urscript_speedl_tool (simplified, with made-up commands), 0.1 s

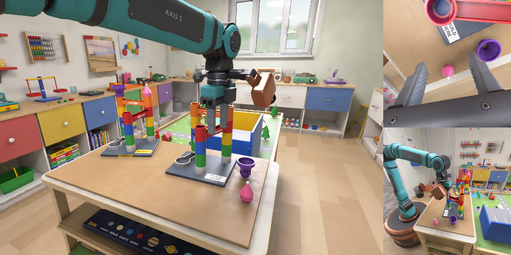R 71 193 556, 0 100 1, 60 0 80, 56. Camera 1151, -1 33 94, 100 2 0

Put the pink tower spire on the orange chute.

speedl(in_tool([-0.177, -0.029, 0.158, 0.01, -0.02, 0.29]), a=5)
rq_move(125)
